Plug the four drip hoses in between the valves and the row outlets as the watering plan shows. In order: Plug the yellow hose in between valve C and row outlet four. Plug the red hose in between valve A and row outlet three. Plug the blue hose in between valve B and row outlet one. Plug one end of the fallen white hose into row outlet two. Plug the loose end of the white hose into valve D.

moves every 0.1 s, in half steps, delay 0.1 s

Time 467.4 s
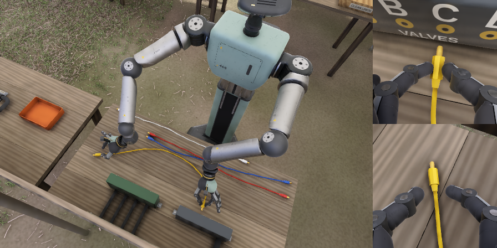C560 R406812385429571497494498600025t500478645i523602629m500521647r477603629e450716450 L542809316494576435405515527008t500517645i523423646m500491646r477424646e593696347

R472528501500502500500
R469536501
R476536500
R486530501
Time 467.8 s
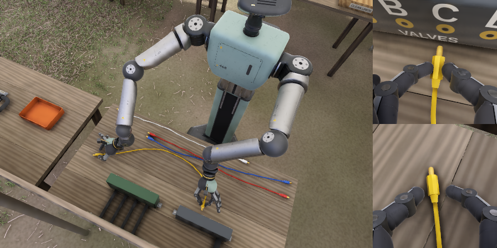C560 R400818385429571498495498600025t500478645i523602629m500521647r477603629e452718448 L542809316494576435405515527008t500517645i523423646m500491646r477424646e593696347

R496518502
R501506501
hold
hold
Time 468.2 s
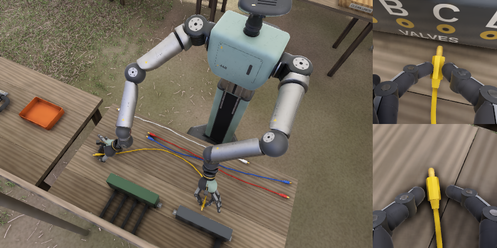C560 R398822385429570498495498600024t500479645i523602629m500521647r477603629e454721446 L543809316494576435405515527008t500517645i523423646m500491646r477424646e593696347

Rt500499500
R502504504t500501500m500498500
R503506506t500504501m500495500
R503510506m500495500
Rt500504501m500495500
Rt500505500m500495500
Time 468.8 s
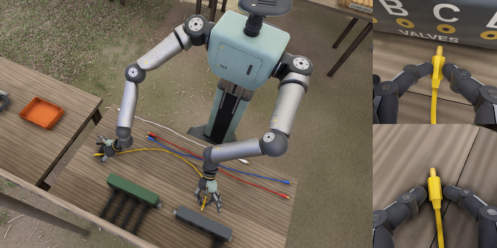C560 R398822384429570497495499600018t500481645i523602629m500517647r477603629e454721446 L543809316494576435405515527008t500517645i523423646m500491646r477424646e593697347

Rt500505500m500495500
Rt500506500m500495500
R502510510504502498500t500505498m500492497
R500508511504500498500t500516492i500496504m500476487r500497502
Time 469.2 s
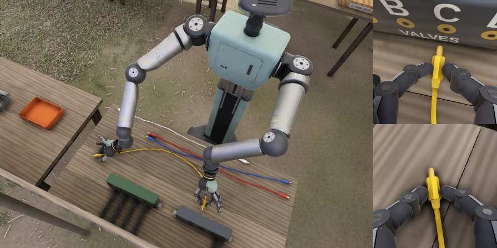C560 R398822384429570497495500600013t500483646i523602629m500513647r477603629e454721446 L543809316494576435405515527008t500517645i523423646m500491646r477424646e593697347

R500498511504496498500t500527486i500494505m500463476r500494505
R503484511504490498500t500530483i500494505m500461473r500494505 L500494503e511510497
R509460505506482500500i500494505r500494505 L503492506500502500500e518512495
R518438501504476501500t500523488i500494505m500467480r500494505 L507494507e515508495
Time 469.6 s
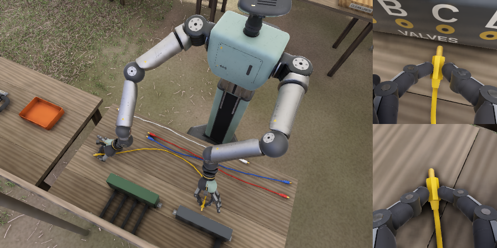C560 R398821385430571496492498600008t500485644i523597634m500510646r477598633e452719448 L542809316494576435405515527008t500517645i523423646m500491646r477424646e594697347

R538432497504470501500t500517492i500493505m500475487r500493505 L507496507500502500500e511508497
R552436494504468501500t500514494i500493505m500479490r500493505 L506500508501502499500e511512497
R566450490506466500500r500494504 L505502510503502500500e514514497
R575466487506466500500t500517492i500497502m500474486r500495503 L506502508e514512497
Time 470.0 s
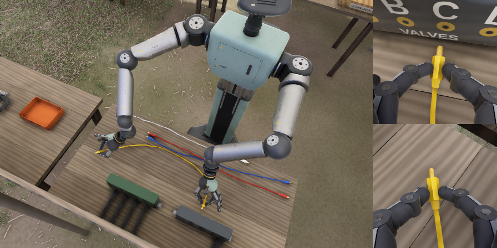C560 R405808384431571483470495595008t500485644i523590639m500511646r477590639e445708457 L543808318493576436405516528008t500517645i523423646m500491646r477423646e598699346

R580478484504466501500t500520490i500499500m500471483r500498501 L506502503500502500500e507506498
R583486484503466503500t500519491m500472484r500498501 L501502499501502499500e504504498
R581496483504466501500t500513495i500498501m500480491r500497502 L500502494501502499500e500502500
R580500478504466501500i500495503m500481491 L501502493
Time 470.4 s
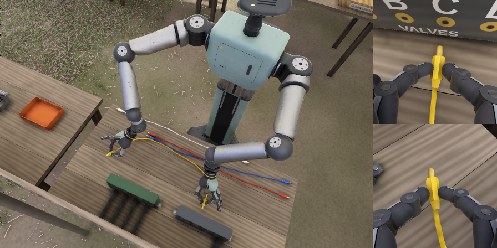C560 R422803380437571468447491584008t500485644i523587641m500511646r477586642e442703461 L543809318493577437406516530008t500517645i523423646m500491646r477423646e600701345

R578506469503466503500r500498501 L500500492501502501500
R568512459503468503500r500501499 L498498493503502500500
R548518451503468503500t500516493i500499500m500476488 L501498493501502499500
R526524451503466503500m500478488r500499500 L500500494500502500500
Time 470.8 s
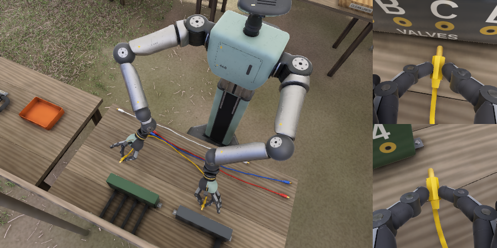C560 R438804373446571455427488568009t500485645i523583644m500511646r477583643e444702456 L543810316492578438406516531008t500517645i523423646m500491646r477423646e600700345

R507522457501470501500t500515493i500499500m500479489r500497501 L500498494501502501500
R496516466501476501500t500518492i500497501m500474486 Le510506498
R494510480501482501500t500521490m500471483r500496502 L501498501500502500500e513514498
R497506489500488500500t500520491i500496501m500472484r500496502 L503500500e511516500
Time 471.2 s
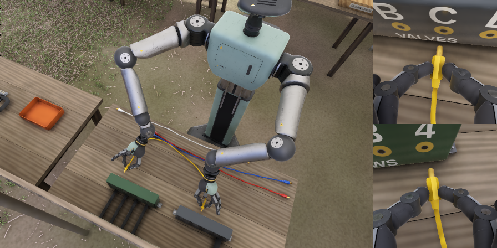C560 R441809362456571445414485550008t500485644i523581644m500511646r477581644e446701451 L542810315491579439407515533008t500517645i523423646m500491646r477423646e601700345

Rt500513494i500496502m500480490r500495502
Rt500513495i500498501m500481491r500497501
R503498503500500500500
Ri500501500r500501500
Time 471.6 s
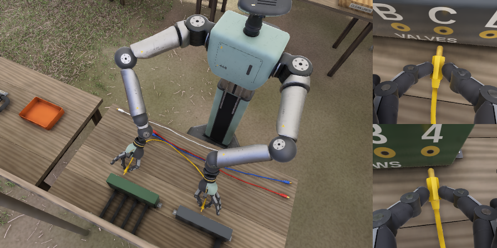C560 R441810361459571443412485545009t500485645i523577646m500511646r477577646e446701450 L542810315491578439407516533008t500517645i523423646m500491646r477423646e603702344

hold
hold
R500498503
R500500503
hold
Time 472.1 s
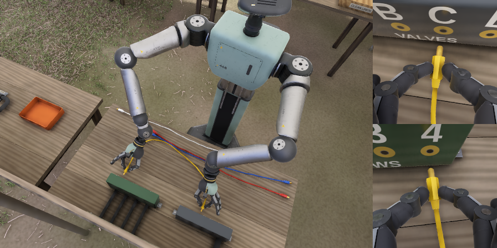C560 R440810361459571443412485545009t500485645i523578646m500511646r477578646e446701450 L542810315491578439407516533008t500517645i523423646m500491646r477423646e603702345

hold
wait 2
R500496494501502501500 L498500493501500499500
R498496487 L494504486
R497498483503502500500 L492504482
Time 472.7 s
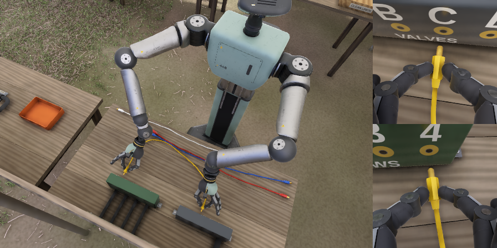C560 R440810361458571443412484545009t500485645i523578646m500511646r477578646e446701450 L542810314492579439407516533008t500517645i523423646m500491646r477423646e603702345

R495498485 L492502482
R495496485500502500500 L497498489
R495496485500502500500
R495496487 L500496497
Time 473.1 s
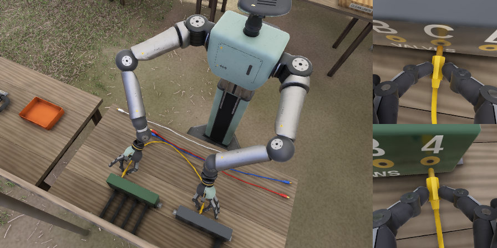C560 R439810357458572445413484546009t500485645i523578646m500511646r477578646e447701447 L540811311492579439407516533008t500517645i523423646m500491646r477423646e602702345

R497496489 L497498492
R497498489 L497498489
R497498489 L498498487
R495498487t500511495m500486493 L497498486t500484493i500499499m500522489r500499499
